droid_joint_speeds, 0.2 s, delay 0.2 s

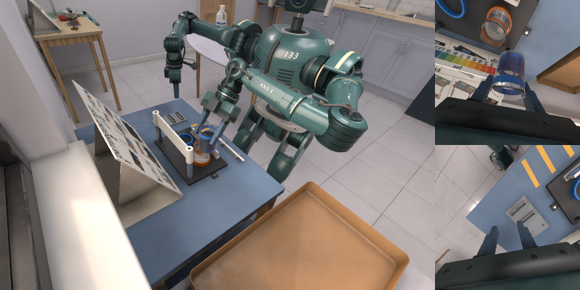R joints 113 80 -112 128 -87 88 -97, 337 -326 111, 0 0 -100, 58 81 0, 40. L joints 92 25 -83 114 59 -96 89, 484 51 182, 58 2 -82, -6 100 -1, 59. Torso joints 383. Base. Camera 818 429 599, -53 -52 -67, -74 67 7

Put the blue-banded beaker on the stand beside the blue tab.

[-0.01, 0.00, -0.01, 0.00, -0.01, -0.02, 0.00, 0.63, 0.02, -0.63, -0.12, -0.37, -0.03, -0.11, 0.35, 0.55, 0.006, 0.000, 0.000, 0.00]
